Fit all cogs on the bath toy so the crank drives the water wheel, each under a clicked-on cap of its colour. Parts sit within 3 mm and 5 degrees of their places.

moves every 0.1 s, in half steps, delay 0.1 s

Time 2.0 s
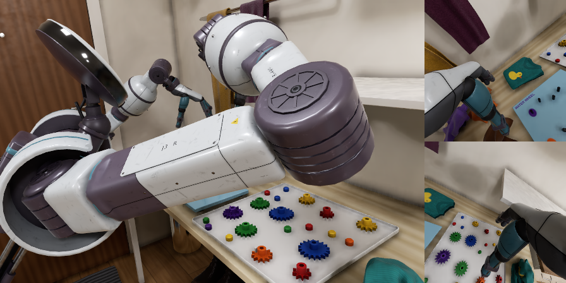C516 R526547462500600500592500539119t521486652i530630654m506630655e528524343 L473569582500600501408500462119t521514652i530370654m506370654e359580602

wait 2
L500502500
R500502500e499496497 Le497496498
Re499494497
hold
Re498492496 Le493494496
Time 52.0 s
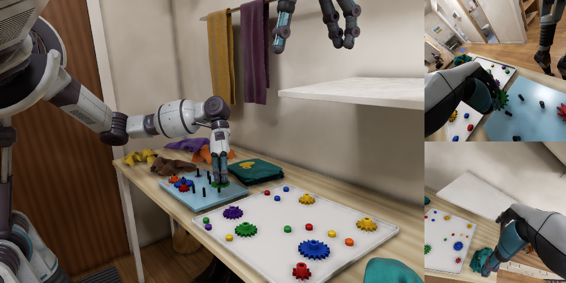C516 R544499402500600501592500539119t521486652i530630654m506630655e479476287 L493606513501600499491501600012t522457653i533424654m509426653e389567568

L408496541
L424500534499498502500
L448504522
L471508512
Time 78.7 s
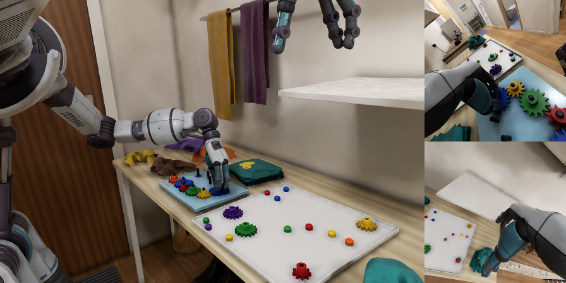C516 R544499402500600501592500539119t521486652i530630654m506630655e479476287 L494617521500600498458502591012t522458653i534425654m508426654e377570568

L500496500t500501500
L500494500i500499500m500499500
L500482500t500502500i500498500m500498500
R500500500 L501468498t500507500i500493500m500493500
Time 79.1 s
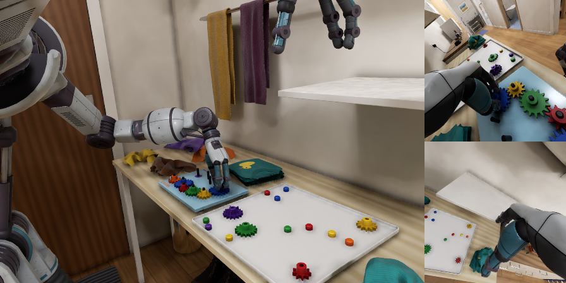C516 R544498402500600501592500539119t521486652i530630654m506630655e479476287 L494617521500600498458502591015t521460653i534423654m508425654e378569568

L507454485m500493500
L514454466500502500500i500496500
L528468435500504500500i500500501m501498501
L538488408500504500500
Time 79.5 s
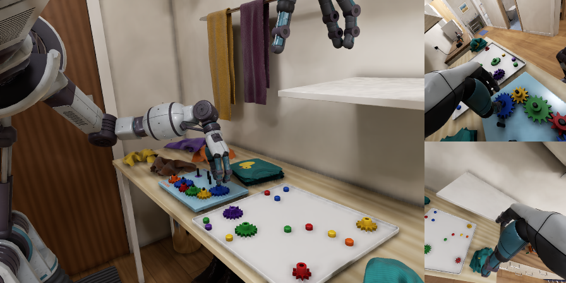C516 R544498402500600500592500539119t521486652i530630654m506630655e479476287 L495609518500600498458502591029t521466653i534417654m508418654e380568569

L544502390500506500500
L546504391500506500500
L546506391500506500500
L543506392499508497500i500499500
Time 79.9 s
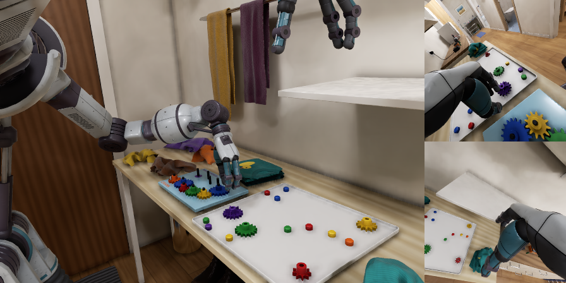C516 R544499402500600500592500539119t521486652i530630654m506630655e479476287 L503608498500600498462501592029t521467653i534417655m509417655e394573561

L543508392499508497500
L544506393498508499500
L546506391500508500500
L546506391500508500500
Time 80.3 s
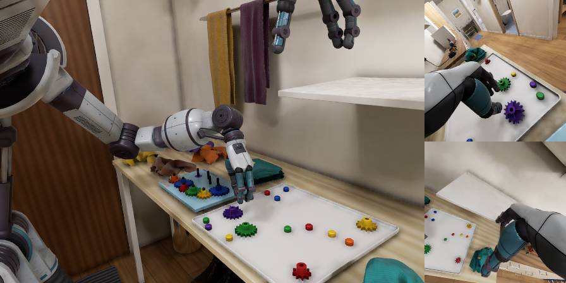C516 R544498402500600500592500539119t521486652i530630654m506630655e479476287 L512609476500600498467502594029t521467653i534417655m509417655e408577549

L544508390499508497500
L543508392499508497500
L543506392499508497500
L543506392498508499500
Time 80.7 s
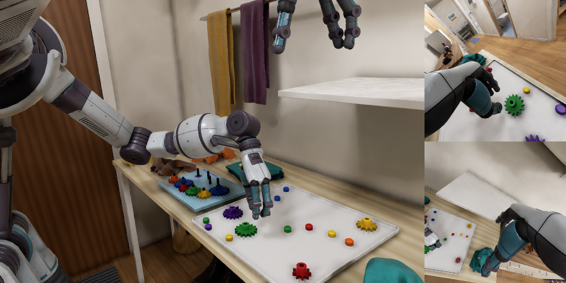C516 R544499402500600500592500539119t521486652i530630654m506630655e479476287 L522611454500600498472502596029t521467653i534416655m509417655e423579535

L544506390500508500500
L544506393501508498500
L546506391499506497500
L543508395499504497500
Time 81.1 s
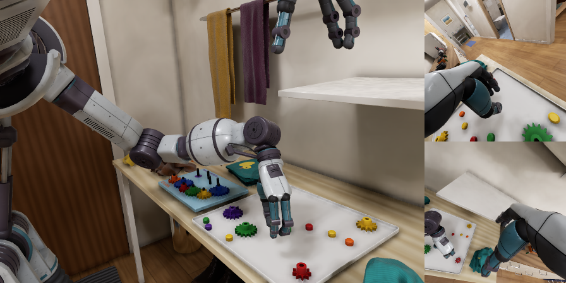C516 R544498402500600500592500539119t521486652i530630654m506630655e479476287 L531612431500600498478502598029t521467653i534416655m509417655e437577518

L537510405498504499500
L532508421499504497500e541478443
L522514447e530478472
L513514473e519482493
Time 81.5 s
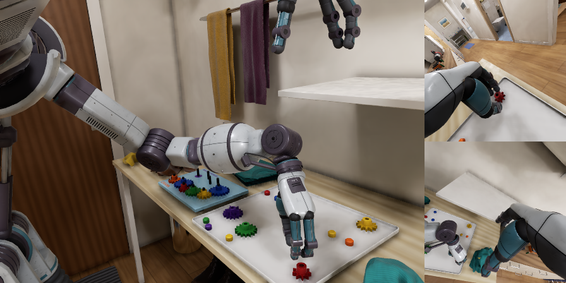C516 R544498401500600500592500539119t521486652i530630654m506630655e479476287 L539614412500600498481502598029t521467653i534416655m509417655e447574503

L503512492e506494502
hold
hold
L500500500
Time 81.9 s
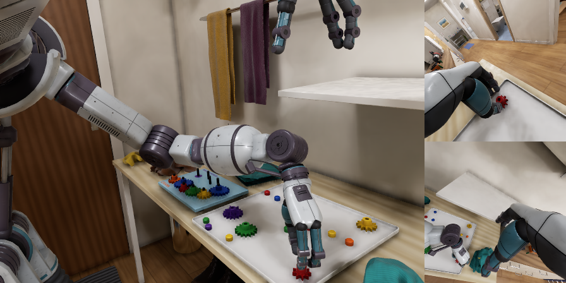C516 R544499402500600500592500539119t521486652i530630654m506630655e479476287 L540616408501600498482502598029t521467653i534416655m509417655e450572502

L501502498
L500514500e506492509
L500526500t500499501i500502500m500502500e510486518
L501530503t500499500e506490513
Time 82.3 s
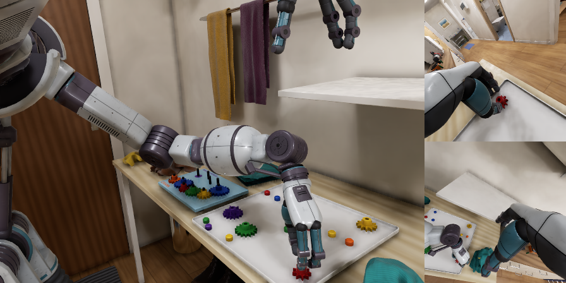C516 R544498401500600501592500539119t521486652i530630654m506630655e479476287 L540617408501600498482502598029t521467653i534416655m509417655e450571502

L500524500t501494499i499504499m500503499
L499514502t500499500i500501500m499500500
Lm500499500
hold
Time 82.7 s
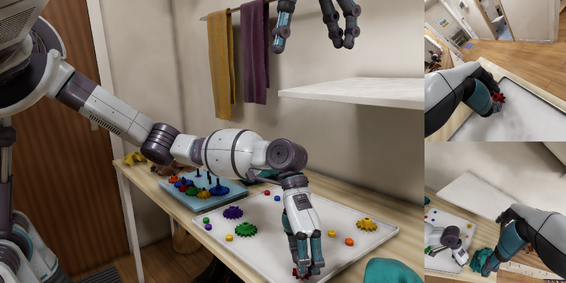C516 R544498402500600500592500539119t521486652i530630654m506630655e479476287 L540622408501600498482502598023t522463653i533420654m509420654e450570504

Lt500499500i500502500m500502500
Lt500495500i500506500m500505500
Li500506500m500505500
Lt500495500i500506500m500505500
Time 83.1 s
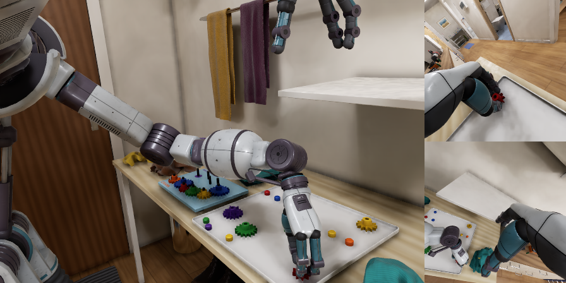C516 R544498402500600501592500539119t521486652i530630654m506630655e479476287 L540622408501600498482502598019t522462653i534423655m509422654e450570504

Lt500499500i500502500m500501500
Lt500495499i499503499m500502499
Lt501490497i499504498m500504498
Lt501489497i499505498
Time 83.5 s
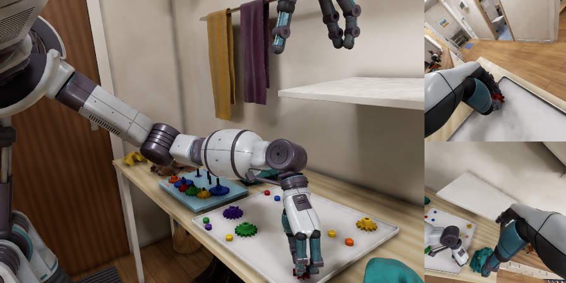C516 R544498402500600501592500539119t521486652i530630654m506630655e479476287 L540622408501600498482502598014t522460653i533426655m509424654e450570504

Lt501489497i499506498m500506498
hold
Lt500490497
hold
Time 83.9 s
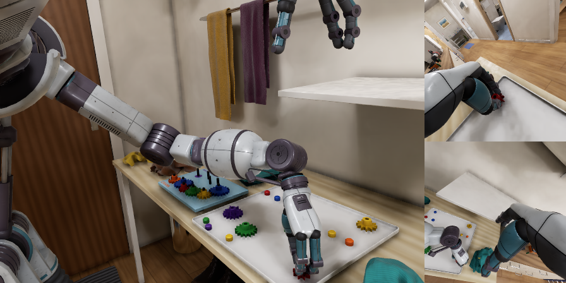C516 R544498402500600501592500539119t521486652i530630654m506630655e479476287 L540622408501600498482502598012t522458653i533427654m509425654e450570504

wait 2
L500484500
L498468503
L491454525
L482456550
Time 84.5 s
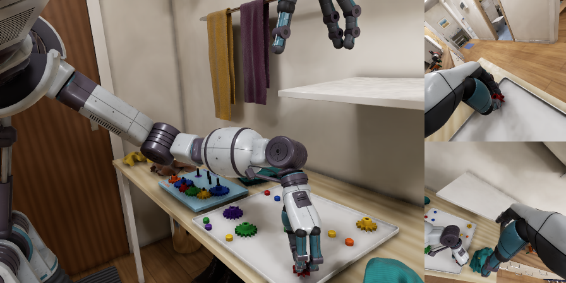C516 R544498402500600501592500539119t521486652i530630654m506630655e479476287 L540619408501600498482502598012t522458653i533427654m509425654e451570505

L473466580
L465480599499498502500
L461492610
L459494609501498503500
